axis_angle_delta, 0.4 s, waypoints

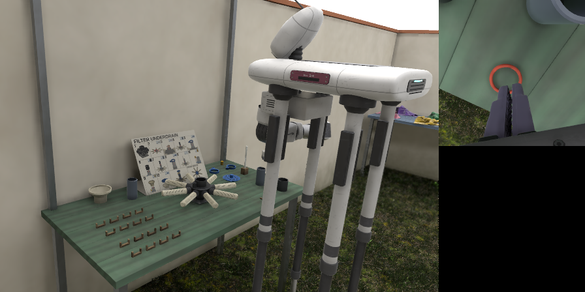R 529 -453 58, 0 0 -100, 73 69 1, 4. Base. Camera -537 1155 744, 65 -70 -28, -72 -69 6

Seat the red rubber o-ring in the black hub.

position: -0.6 -0.7 -0.5; rotation: -0.04 0.15 0.99 0.5; gripper: 0.7
base: 0.0 0.0 0.0
